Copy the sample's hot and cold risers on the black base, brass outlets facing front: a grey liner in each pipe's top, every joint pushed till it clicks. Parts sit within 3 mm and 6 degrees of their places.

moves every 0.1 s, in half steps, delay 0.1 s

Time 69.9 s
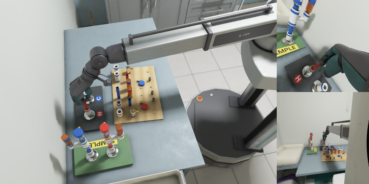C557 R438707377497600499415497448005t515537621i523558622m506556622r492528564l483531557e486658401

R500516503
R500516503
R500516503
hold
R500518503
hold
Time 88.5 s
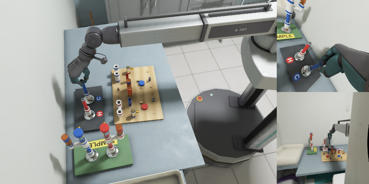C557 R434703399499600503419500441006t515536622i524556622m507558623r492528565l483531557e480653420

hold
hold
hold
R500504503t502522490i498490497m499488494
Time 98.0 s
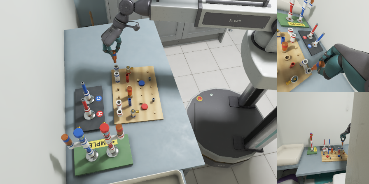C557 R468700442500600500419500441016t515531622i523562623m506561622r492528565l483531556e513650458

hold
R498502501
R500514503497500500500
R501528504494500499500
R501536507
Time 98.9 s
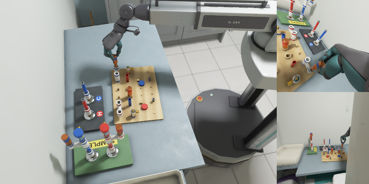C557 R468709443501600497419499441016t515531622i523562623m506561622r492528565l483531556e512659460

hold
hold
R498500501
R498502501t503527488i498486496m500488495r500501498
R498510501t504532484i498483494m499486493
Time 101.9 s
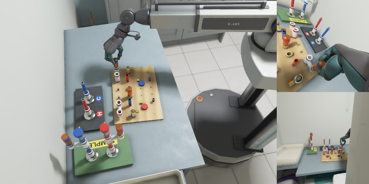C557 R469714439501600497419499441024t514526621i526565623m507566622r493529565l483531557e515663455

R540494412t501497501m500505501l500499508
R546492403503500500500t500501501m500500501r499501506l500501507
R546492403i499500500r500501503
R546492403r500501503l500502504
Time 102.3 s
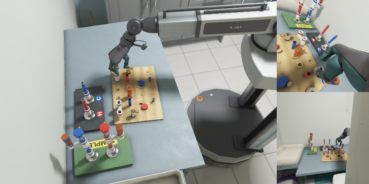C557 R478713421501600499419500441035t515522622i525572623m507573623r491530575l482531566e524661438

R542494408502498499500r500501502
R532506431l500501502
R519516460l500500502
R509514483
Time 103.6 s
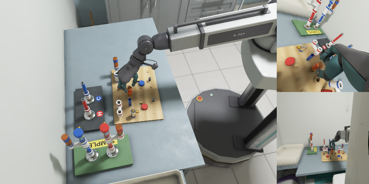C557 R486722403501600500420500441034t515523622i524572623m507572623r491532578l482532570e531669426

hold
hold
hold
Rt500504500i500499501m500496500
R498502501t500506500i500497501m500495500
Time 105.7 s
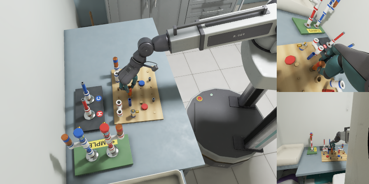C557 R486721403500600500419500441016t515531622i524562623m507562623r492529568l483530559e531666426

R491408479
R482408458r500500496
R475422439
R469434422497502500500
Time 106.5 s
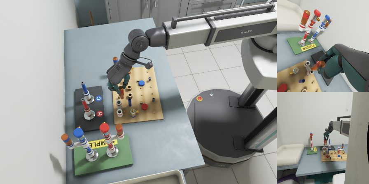C557 R477694379500600500419500441016t514531622i524562623m507562623r492529565l483531557e521646403

R491538482
R499528498
hold
R500500503500500500500
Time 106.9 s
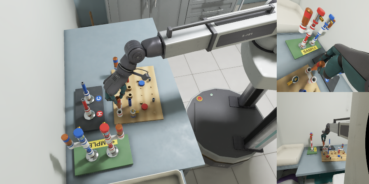C557 R475700374500600499419500441016t514531622i524562623m507562623r492529565l483531557e520650401

hold
R500502503
R498516501498500501500
R497530500
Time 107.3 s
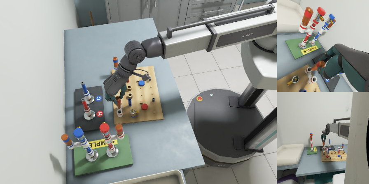C557 R475701374500600499419499441016t514531622i524562623m507562623r492529565l483531557e520652401

R498538501498500501500
R498534501
R500528503498500501500
R498518501t505525489
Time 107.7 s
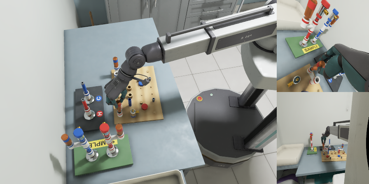C557 R475709374499600498419498441016t514531622i524562623m507562623r492529565l483531557e520658401

R500510503
hold
hold
hold
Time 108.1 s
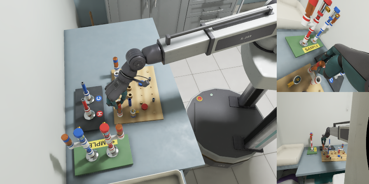C557 R475710374499600498419498441015t515531622i524562623m507562623r492529565l483531557e520659401

R498504501t505533484i498483495m499484493
R498514501t505535482i497482494m499483492
R498520501
R500520503
R500518500
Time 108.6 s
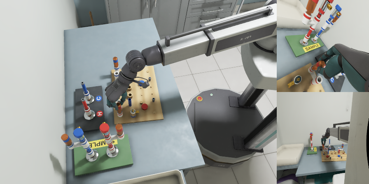C557 R475713374499600498419498441015t515532622i524562623m508562623r492529565l483531557e520663401

R500516500
R500516500
R500518500
R500520500
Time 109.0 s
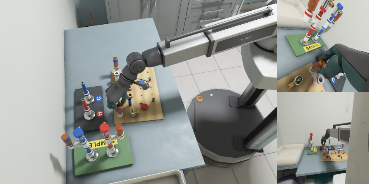C557 R475714373498600498419497441015t515532622i524563623m508562623r492529565l483531557e520664401

R498520501
R498522501
R498520501
R498520501
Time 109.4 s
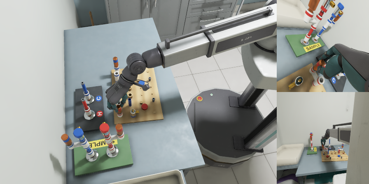C557 R475715373498600498419497441015t516533621i524563623m508562623r492529565l483531557e520664400

R500522503
R500522503
hold
hold
R499508508t502517493i498490497m498490496r500500499
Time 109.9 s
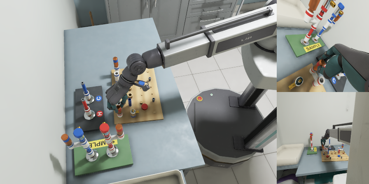C557 R475715372498600498419497441015t516533621i524563623m508563623r492529565l483531557e520664400

R499496511t499500500i500499500m500500501r500500499
R499496511t500499500i500501500m501500500r499500500
Rm501501500r499500500
Rt500500499r500500499
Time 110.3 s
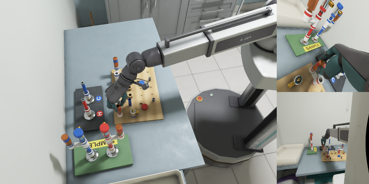C557 R475714374499600498419498441019t516531622i524566623m508564623r492529565l483531557e520663401

R500498503i500500499m500501499r500500499
R500480503t500496500i500506500m500505499r500500501l500500501
R499462506500504500500t499491500i500512499m499509499r500500503l499501504
R496458518503516500500t499491501i499509499r500502509l500500506
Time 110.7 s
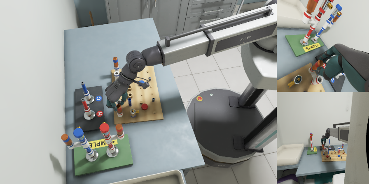C557 R475710374499600498418498442029t515527621i524572623m508570622r492528566l482531558e520660401

R495464529508528501500t500495501i499502500l500500509
R494472535511532501500i500498500m499501500r499502508l500501507
R494474538511534501500i500497500l500501506
R494478538511536501500m499499501l500501502
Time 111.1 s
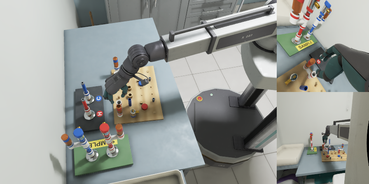C557 R474704381498600505408500461037t515522622i524574623m507574622r491531576l482532567e523654400

R494480535511534501500r500501501l500500502
R497494528510526503500l500500502
R498510520507516502500
R497512510503508500500l500500502
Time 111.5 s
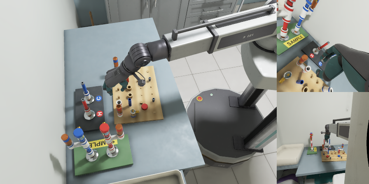C557 R474702387498599511402501480036t515522622i524573623m506573623r491532578l482532569e525652398

hold
hold
hold
R500522497501500502500
R502546493502500503500
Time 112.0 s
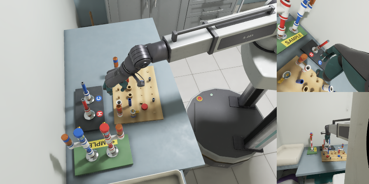C557 R473703387499599511402501481036t515522622i524573623m506573623r491532578l482532570e525654398

R502560496
R500566500
R500570503
R500566503
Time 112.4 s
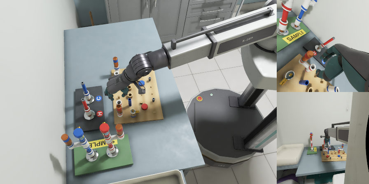C557 R474716386498599513402500481036t515522622i524573623m506573623r491532578l482532570e525666397

R500554503
R500538503
R500520503
hold
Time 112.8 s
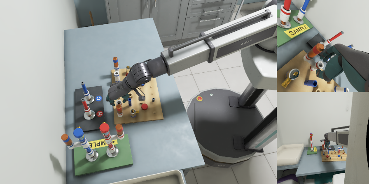C557 R474727386498599513402500481036t515522622i524573623m506573623r491532578l482532570e525673397

hold
R498498501
Rt500502500i500499500m500497500
R498500501t500505500i500496500m500494500
Rt500505500i500496500m500494500
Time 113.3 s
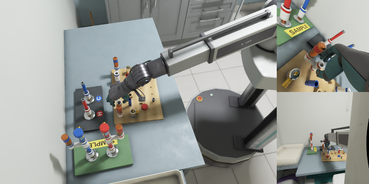C557 R474727386497599513402500481032t515524622i524571623m506570623r491532578l482532570e525673397

R498502501t500505500i500496500m500494500
Rt500505500i500496500m500494500
Rt500505500i500496500m500494500
Rt500499500i500496500m500499500
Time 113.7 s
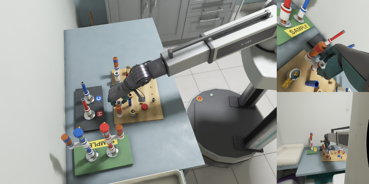C557 R474727386497599513402500481022t515528623i524566623m506564624r491532578l482532570e525674396

Ri500496500
Ri500495499
Ri500495499
Rt501509498i499498500m500495499r500499499
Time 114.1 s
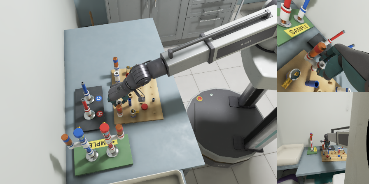C557 R473727386497599512402500481022t515526622i524562623m506563623r491532578l482532570e525674396

Rt502518495i499496499m500491497r500499496l501500497
Rt501515495m500493497l502499496
Rt501516495i499492498m499491496r500499496
Rt501517494i498491498m499490496r500499496l502500496
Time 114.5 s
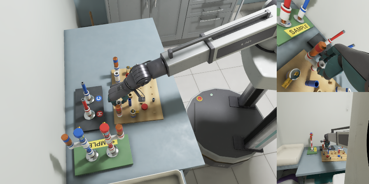C557 R473727386497599513402500481018t515529622i524563623m506562623r491531575l483531566e525674397

R500494500t502521492i498489497m499488494r500499496l501499496
R500476500t502523491i498488497m500487494r500499496l501499496
R498450501t503525490i498487497m500486494r500499496l501499496
R491424502t502523491i498488497m500488495r500499496
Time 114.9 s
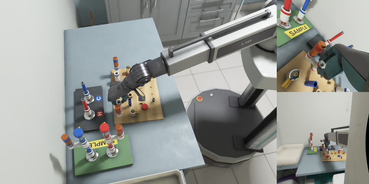C557 R474723385497599513402500481017t516530622i524562623m506562623r492529570l483530561e525669396

R482404499499498498500t502525490i498487496m499487494r500499496l501500498
R463404491497498500500t502529488i498486496m499486494r500499496l500501498
R445412488497496500500t502531485i497484495m499484492r500500496
R433416486494496499500t503533484r500500496l500501499
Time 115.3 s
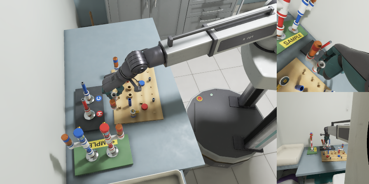C557 R466703384497599511402500479017t516530622i524562623m506561623r492528566l483530558e518653395

R430416486494496499500i497483495l500501499
R432418485494496499500t502532485r500500497
R433418486494496499500
R433418486496496501500
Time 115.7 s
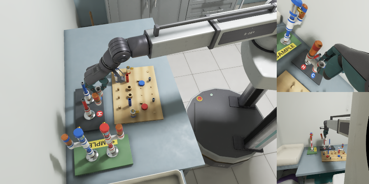C557 R452686380498600508403500476016t516530622i523561623m505561622r492529564l483531556e503638394

R433422486496496501500
R436444487496496501500
R445472488496496501500
R467508493
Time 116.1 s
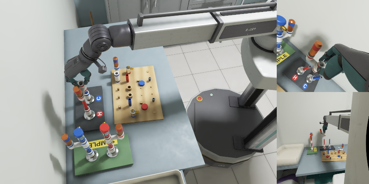C557 R439674377498600505404500474016t516530622i524561623m505561622r492529564l483531556e489628392

R489532499
R500528503
hold
hold
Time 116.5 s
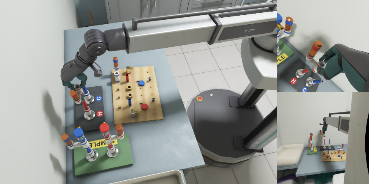C557 R437679376498600505404499473016t515530622i524561623m505561622r492529564l483531556e488632392

hold
hold
R500506503493496498500
R501514504486494496500
R499520506483492495500
